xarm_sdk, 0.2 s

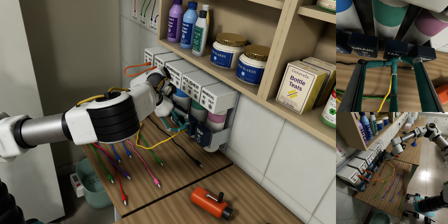R 736 -217 119, 62 -12 -77, -34 -93 -12, 3, tips 0 -2 192, 7 -8 194, 11 3 190. Base. Camera 126 -899 780, 51 67 -54, 82 -57 8
arm.set_servo_cartesian([735.6, -216.8, 118.8, -171.1, -38.6, -25.3])
arm.set_gripper_position(14)
arm.move_thumb(0.0, -2.0, 192.3)
arm.move_index(7.1, -7.8, 193.6)
arm.move_middle(10.7, 2.6, 190.5)
base.move(0.0, 0.0, 0.0)

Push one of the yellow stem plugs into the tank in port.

arm.set_servo_cartesian([726.6, -220.1, 110.2, -171.7, -38.3, -25.2])
arm.set_gripper_position(232)
arm.move_thumb(0.0, 19.0, 183.3)
arm.move_index(-28.9, -16.8, 174.6)
arm.move_middle(28.7, -16.4, 175.5)
base.move(0.1, 0.2, 0.0)
